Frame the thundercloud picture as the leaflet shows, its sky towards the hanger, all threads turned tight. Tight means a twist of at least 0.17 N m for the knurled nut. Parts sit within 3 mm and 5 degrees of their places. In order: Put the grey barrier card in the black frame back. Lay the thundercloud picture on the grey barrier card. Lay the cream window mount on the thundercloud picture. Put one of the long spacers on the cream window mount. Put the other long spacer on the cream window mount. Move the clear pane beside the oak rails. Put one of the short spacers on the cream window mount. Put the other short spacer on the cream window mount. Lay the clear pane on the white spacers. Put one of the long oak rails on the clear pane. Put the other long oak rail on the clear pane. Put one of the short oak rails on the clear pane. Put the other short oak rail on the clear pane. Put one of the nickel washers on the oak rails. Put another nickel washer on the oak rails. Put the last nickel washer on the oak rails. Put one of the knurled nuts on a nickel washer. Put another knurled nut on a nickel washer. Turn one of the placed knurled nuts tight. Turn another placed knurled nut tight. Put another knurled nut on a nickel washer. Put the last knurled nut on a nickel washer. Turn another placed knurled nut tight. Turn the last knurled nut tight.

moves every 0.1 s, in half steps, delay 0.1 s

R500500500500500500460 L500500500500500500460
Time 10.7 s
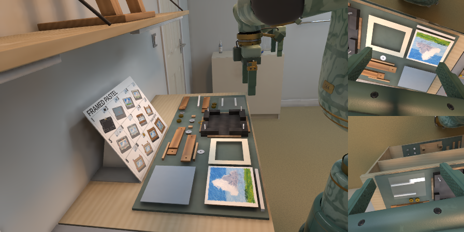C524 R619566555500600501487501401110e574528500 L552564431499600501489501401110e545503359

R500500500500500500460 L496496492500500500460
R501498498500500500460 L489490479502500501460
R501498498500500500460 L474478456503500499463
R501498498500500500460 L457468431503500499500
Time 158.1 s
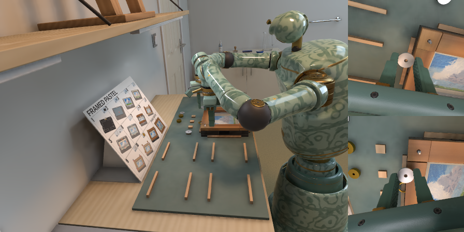C524 R525620533500600500600500508026e565576592 L529616480500600500519500598026e552581415

hold
hold
R508500507 L495500507
R517500517 L487500519499500502500
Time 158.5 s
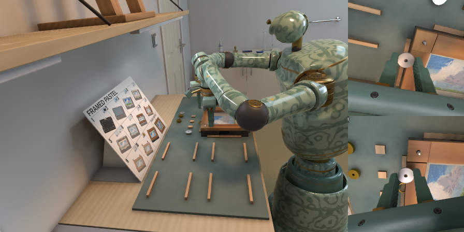C524 R526620533500600500600500507026e565576592 L529617482500600500519500598026e551581416

R524502526501500498500 L479502528
R529502532501500496500 L475502533499500504500
R524504526 L479504527
R515506516 L487506517
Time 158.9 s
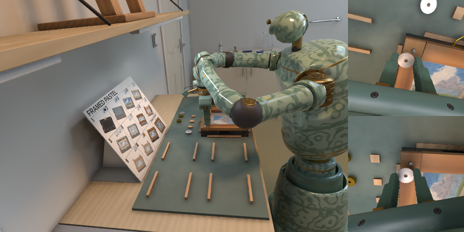C524 R530620538501600501600499507026e566576598 L525618487499600500519501598026e548582422

R508508507 L495508507
R504508501 L499508502
R503508499 L502508501
R501510498 L502510501
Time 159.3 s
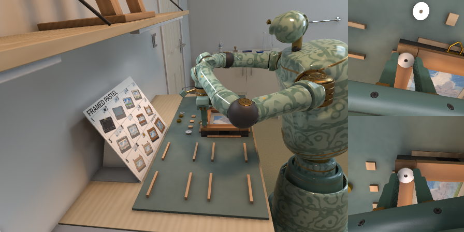C524 R532622540502600501600498507026e567578601 L523619490499600500519501598026e547583425

R500510500 L501508498
R500508500 L501508498
hold
hold
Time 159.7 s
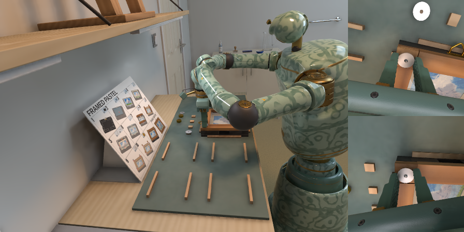C524 R532624540501600501600498507026e567579601 L523621490499600500519501598026e547585425

hold
R502498501500500500512 L502498501500500500510
hold
hold
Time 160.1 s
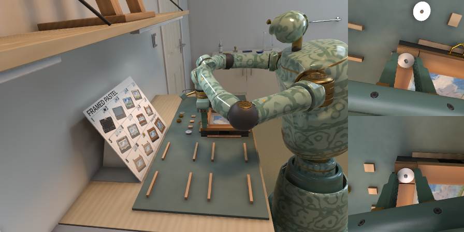C524 R532624540502600501600498507037e567579601 L523622490499600500519501598026e547585425

hold
hold
R503496499 L500496500
R500488500 L500486500500498500500
R497476503499500502500 L498472499500494500500
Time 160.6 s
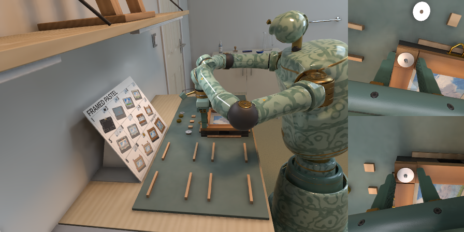C524 R532624540502600501600498507038e567579601 L522621490499600500518501598036e547585425

R481468512 L489468502501480498500
R459468525499500504500 L474472505501460498500e494476515
R433478541 L459480508500438500500e492478522
R411490556 L447490510497420501500
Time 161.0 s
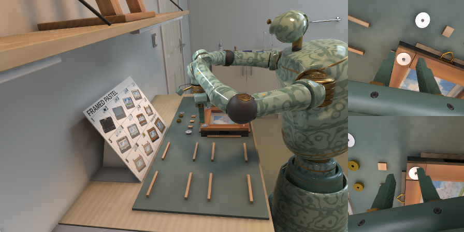C524 R526618544500600500600500507038e568575601 L518615490500600500496500600036e546580426

R402498562 L443498511499412502500
R402498562 L443500509499414502500
R417498552 L455498507499428502500
R441500538 L468498505499448502500
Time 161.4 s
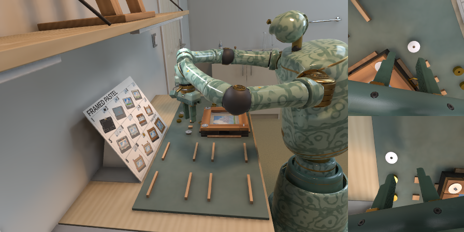C524 R505617557501600499600499507038e566571596 L506615493500600500438501579036e544574433

R466498522 L482498504501470503500
hold
L500498500500498500500
L503498499
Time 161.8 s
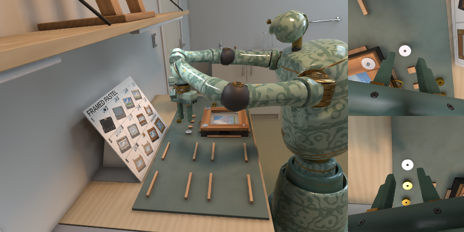C524 R499617561500600500600500507038e565570590 L503615493500600500424500565036e544573436

hold
R501510498 L504508501
R500528494 L507526505
R500548489500502500500 L508544507
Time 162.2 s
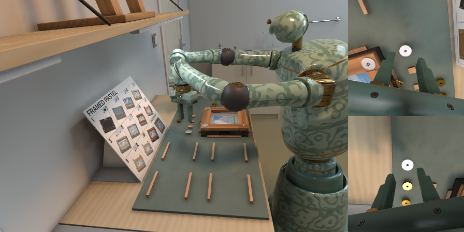C524 R499619561500600500600500507038e565571590 L503616494500600500424500565036e544573436

R500562487 L510554508500498500500
R502560490500502500500 L510552508
R502546494 L507540505
R501532498 L504528501
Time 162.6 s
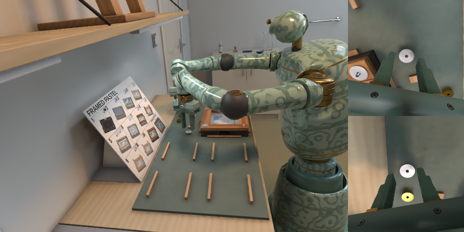C524 R499631559500600500600500506038e564578590 L505627495500600500424500565036e543579435

R500520500 L501518498
R502512501 L501510498
hold
L502500501
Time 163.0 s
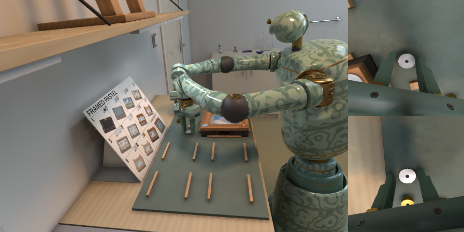C524 R499635559500600500600500506037e564581590 L505631495500600500424500565036e543582435

R502502501500502500485 L502500501500500500485
L502498501
hold
hold
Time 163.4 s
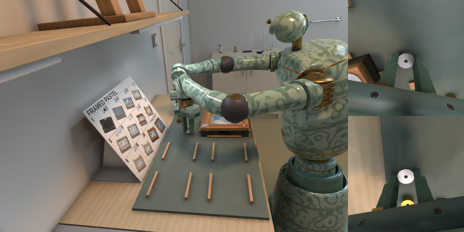C524 R499635559500600500600500505026e564581590 L505631495500600500424500564026e543582435

hold
R500500500500500500495 L503498499500500500494
hold
hold
hold
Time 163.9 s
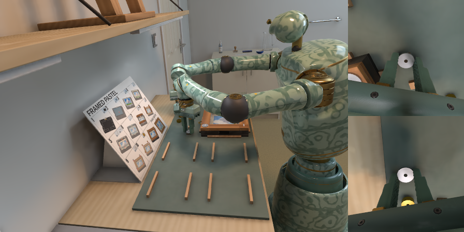C524 R499635559501600500600499505025e564581589 L505631495500600500423500564026e543583435

R503486499 L503484499
R503468499 L504464500
R504440500501498503500 L509440499500498500500
R510426495 L520430497500494500500
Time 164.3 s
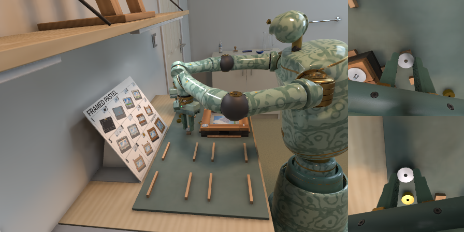C524 R499631559500600500600500505025e564579590 L505626495500600500423500564025e543580435

R531430486e506468519 L549440495500484500500
R557448472501498498500 L579458493500474500500
R586470459501496498500 L608478491498464499500
R605488447499496497500 L624492488499458497500
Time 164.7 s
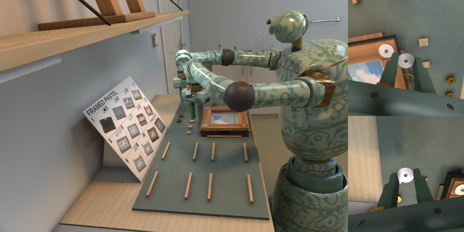C524 R507618554499600501600501507025e566573594 L518615494499600500415499552025e546571430

R615498443499496497500 L631500487499456497500
R616500441499496497500 L630502489499458497500
R619500440499494497500 L617506490501466498500
R619500440499494497500 L597510491501476498500
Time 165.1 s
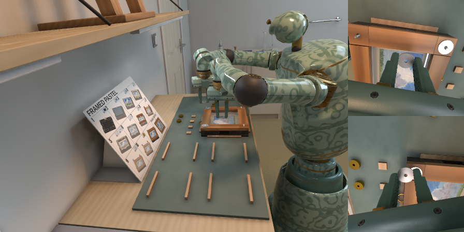C524 R531617542499600501599501510025e568574602 L545615492498600500403499524025e551563421

R616502441499496497500e492524482 L564510494500486496500
R613504444499496497500 L535508498
R599508452499496497500 L515506501
R582510462
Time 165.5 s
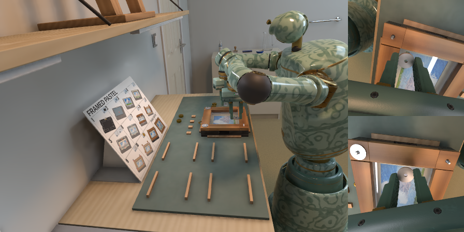C524 R555617529499600500599501514025e567578599 L557617491500600500401500515025e553561419

R558510475
R533508487
R515504495 L502498501
R505502498
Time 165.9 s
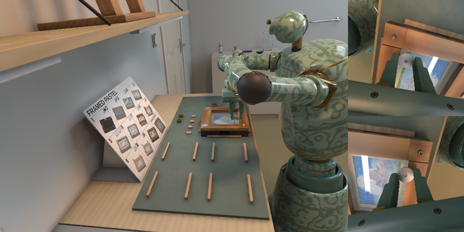C524 R565619525500600500599500514025e565581594 L557617491500600500401500515025e553561419

hold
hold
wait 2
R507500509 L507500492
R515500518501500498500 L513502481501500503500
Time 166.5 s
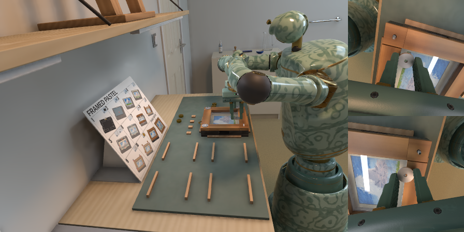C524 R565620525500600500599500514025e565581594 L557617491500600500401500516025e553561419

R524500528501500496500 L522502470
R528502534503500497500 L526502465
R522504527 L521504472
R513506516 L513506481
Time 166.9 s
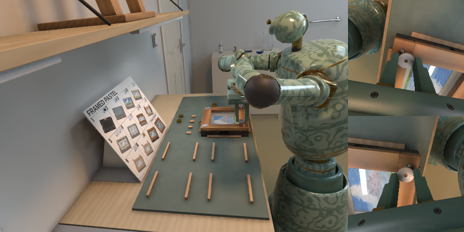C524 R570620531501600501599498514025e566582599 L561618484499600501401499515025e557562413

R506508507501500498500 L505508491
R503508503 L503508497
R502510501 L502510501
R500510500 L502510501
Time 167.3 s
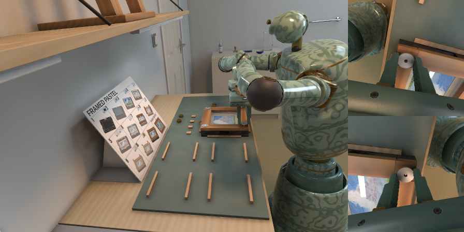C524 R571622532502600501599497514025e567584601 L562620483499600500401499515025e558563411

R500508500 L500510500
R500506500 L500508500
R503504499
hold
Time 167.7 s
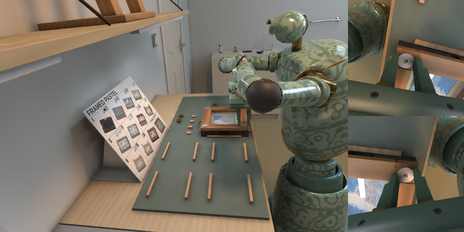C524 R571624532502600501599497514025e567585601 L562622483499600500401499515025e557565411

hold
R500500500
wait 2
R500500500500500500512 L502500501500500500512
hold
R502500501
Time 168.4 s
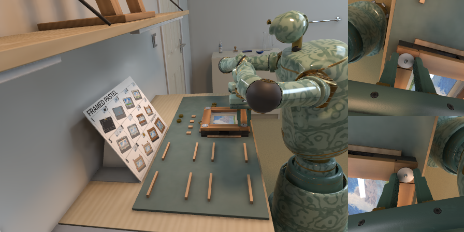C524 R571624532502600501599497514034e567585601 L562622483499600500401499515037e557565411

hold
R502498501 L501498498
R500494500 L501496498
R500486500499498502500 L499486502500498500500
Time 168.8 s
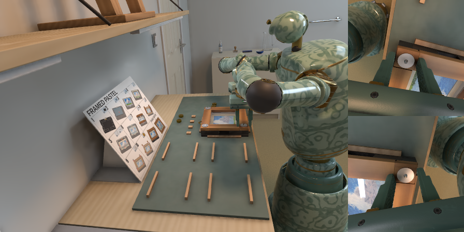C524 R571624532502600501599497514037e567585601 L562622483499600500401499515037e557565411

R499474502499494504500 L497474503500496500500
R494468511499478504500 L482468513500488500500
R488472521499458502500 L460470528500474500500
R479482533499436502497 L434478546498456499497
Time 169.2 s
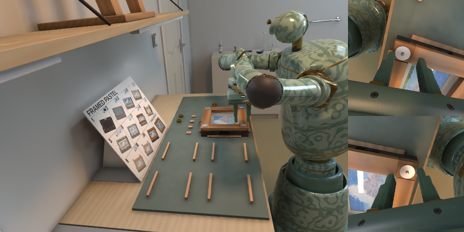C524 R570619534500600501597500526037e568581602 L560617484500600501400499508037e558562412

R471492543499418502500 L414490560497442501500
R470498546501410503500 L402498568499434502500
R470500546501408503500 L397500570501430503500
R469498544501408503500 L396500568500430504500
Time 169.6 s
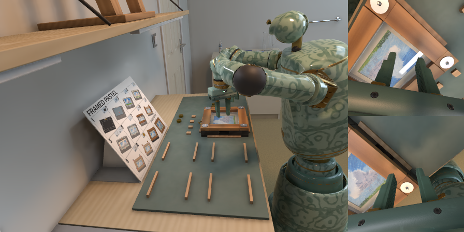C524 R564617543500600500564500576034e572574612 L541615498501600500406501465034e551557425

R468498546501406503500 L397500570500430504500
R470498546501406503500 L397498570501430503500
R470498546503406503500 L397498570501430503500
R470498546503408503500 L400500567500434504500
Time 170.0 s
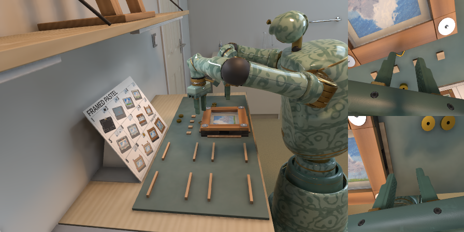C524 R557617553500600499500501600034e578569620 L518614513501600500436500423034e546555444

R470498546502406501500 L403500566500436504500
R470500546502406501500 L420498555500446504500
R470500546501406503500 L442498540500460504500e501532577
R471498543501408503500 L468498522501478503500e500528545
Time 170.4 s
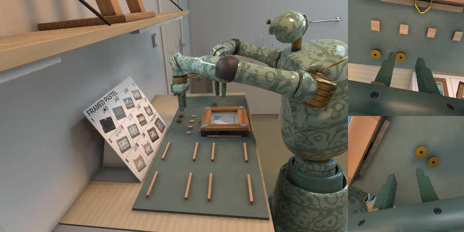C524 R551617563501600500435501576034e584565626 L500614526501600499475500403034e545558468

R472498541503412503500 L488500508e500514517
R474498535503426503500 L497502501501498503500
R485498524502448501500
R491498514500470500500
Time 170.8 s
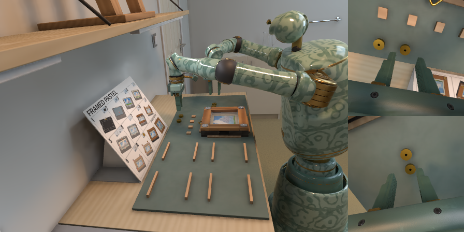C524 R545617572500600500404500527034e588562629 L497615528500600500482500402034e545562474

R498498506500488500500
hold
hold
hold
R501518503 L498516499
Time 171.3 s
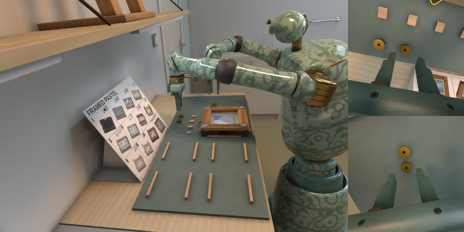C524 R544617573500600500402500518034e589562630 L497615528499600500481500402034e545561474

R502538507500502500500 L496538500
R503554510500504500500 L493556502499498497500
R503560510 L491560501
R504552508499502502500 L496552500
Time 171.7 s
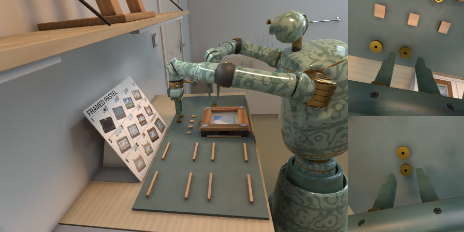C524 R545625574500600500402500520034e588566631 L496622528500600500482500402034e544566474

R503536503 L500536500
R503522499 L502522501
R501514498 L500516500
R500508500 L500508500
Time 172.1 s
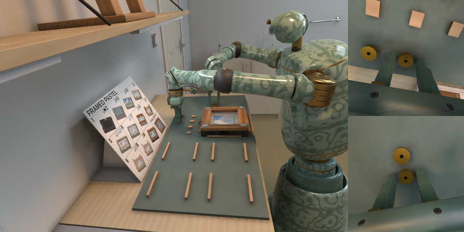C524 R545634575500600500402500521034e589571632 L495631528501600500482500402034e543571475

hold
L503498499
R501498498500500500481 L503498499500500500481
hold
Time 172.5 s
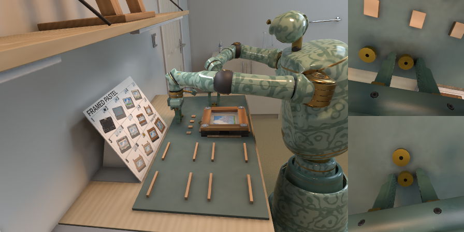C524 R545635575500600500402500520034e588571632 L495632528501600500482500402034e543572475

hold
R502498501
hold
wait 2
R503484499 L500484500
